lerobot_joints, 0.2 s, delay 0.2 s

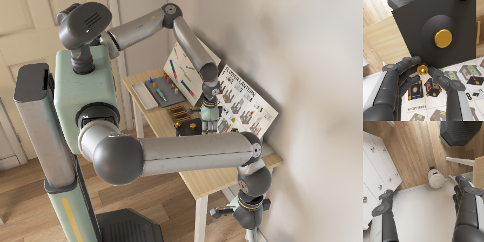R joints -5 127 -3 105 -70 33 22, 413 -531 354, 0 0 -100, 0 100 0, 126, tips 0 -75 145, 23 74 147, 0 74 147, -23 74 147. L joints 107 17 -125 100 -57 12 69, 515 82 152, -1 -2 -100, 21 98 -2, 20, tips 0 18 145, 23 -14 146, 0 -20 147, -23 -13 145. Torso joints 760. Base. Camera 135 -968 1209, 18 72 -67, 97 -24 0
{"right_j1.pos": -5.2, "right_j2.pos": 126.9, "right_j3.pos": -3.4, "right_j4.pos": 105.1, "right_j5.pos": -69.8, "right_j6.pos": 32.8, "right_j7.pos": 21.8, "right_grip.pos": 100, "right_thumb_x.pos": 0.0, "right_thumb_y.pos": -75.3, "right_thumb_z.pos": 145.1, "right_index_x.pos": 23.0, "right_index_y.pos": 73.6, "right_index_z.pos": 146.7, "right_middle_x.pos": 0.0, "right_middle_y.pos": 73.6, "right_middle_z.pos": 146.7, "right_ring_x.pos": -23.0, "right_ring_y.pos": 73.6, "right_ring_z.pos": 146.7, "left_j1.pos": 107.2, "left_j2.pos": 17.3, "left_j3.pos": -124.5, "left_j4.pos": 99.5, "left_j5.pos": -57.4, "left_j6.pos": 12.2, "left_j7.pos": 68.6, "left_grip.pos": 16, "left_thumb_x.pos": 0.0, "left_thumb_y.pos": 17.9, "left_thumb_z.pos": 144.8, "left_index_x.pos": 23.0, "left_index_y.pos": -14.3, "left_index_z.pos": 146.0, "left_middle_x.pos": 0.0, "left_middle_y.pos": -20.1, "left_middle_z.pos": 147.4, "left_ring_x.pos": -23.0, "left_ring_y.pos": -12.7, "left_ring_z.pos": 145.5, "t1.pos": 760.4, "forward.pos": 0.0, "left.pos": 0.0, "turn_left.pos": 0.0}

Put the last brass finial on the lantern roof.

{"right_j1.pos": -5.3, "right_j2.pos": 127.0, "right_j3.pos": -3.3, "right_j4.pos": 105.1, "right_j5.pos": -69.9, "right_j6.pos": 32.9, "right_j7.pos": 21.8, "right_grip.pos": 100, "right_thumb_x.pos": 0.0, "right_thumb_y.pos": -75.3, "right_thumb_z.pos": 145.1, "right_index_x.pos": 23.0, "right_index_y.pos": 73.6, "right_index_z.pos": 146.8, "right_middle_x.pos": 0.0, "right_middle_y.pos": 73.6, "right_middle_z.pos": 146.8, "right_ring_x.pos": -23.0, "right_ring_y.pos": 73.6, "right_ring_z.pos": 146.8, "left_j1.pos": 112.3, "left_j2.pos": 12.5, "left_j3.pos": -132.6, "left_j4.pos": 99.3, "left_j5.pos": -49.5, "left_j6.pos": 17.0, "left_j7.pos": 17.3, "left_grip.pos": 4, "left_thumb_x.pos": 0.0, "left_thumb_y.pos": 13.4, "left_thumb_z.pos": 143.8, "left_index_x.pos": 23.0, "left_index_y.pos": -15.0, "left_index_z.pos": 146.1, "left_middle_x.pos": 0.0, "left_middle_y.pos": -12.7, "left_middle_z.pos": 145.2, "left_ring_x.pos": -23.0, "left_ring_y.pos": -13.3, "left_ring_z.pos": 145.5, "t1.pos": 759.4, "forward.pos": 0.0, "left.pos": -0.1, "turn_left.pos": 0.0}
